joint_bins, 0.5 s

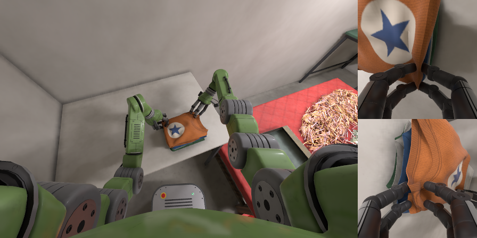R joints 6 49 13 18 85 -141 -78, 560 -130 89, -42 52 -74, -47 58 67, 21, tips 18 -18 147, 18 18 147, -18 18 147, -18 -18 147. L joints -6 3 17 99 149 137 73, 497 71 89, 13 -35 -93, -33 87 -37, 2, tips 19 10 144, 18 -8 144, -18 -7 144, -18 9 144. Torso joints 718. Base. Head -3 58. Camera 103 -4 770, 53 -3 -85, -5 -100 0

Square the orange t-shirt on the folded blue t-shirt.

131 113 146 135 123 126 135 55 128 127 128 128 129 128 128 129 128 128 127 128 128 128 128 128 128 128 128 0 128 128 128 128 128 128 128 128 128 128 128 128 128 128 128 128 128 128
